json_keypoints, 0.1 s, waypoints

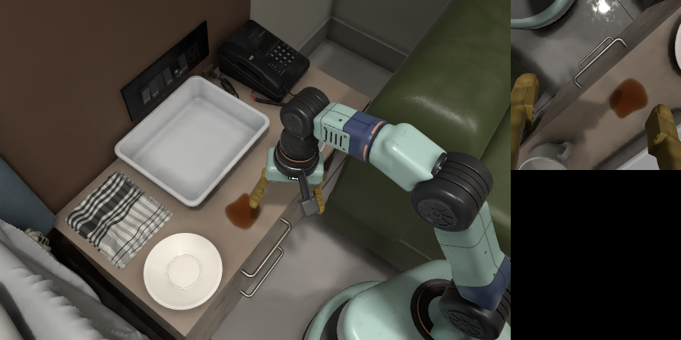R 330 170 145, -10 5 -99, 46 89 0, 100. Camera 64 370 811, 45 -23 -86, -39 -92 4
{"arm": {"points": [341.8, 163.3, 264.3, 302.7, 116.3, 144.9, 357.6, 223.0, 145.3]}}

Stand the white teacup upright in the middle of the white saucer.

{"arm": {"points": [370.1, 135.4, 258.6, 316.7, 102.8, 139.9, 395.0, 193.7, 140.3]}}
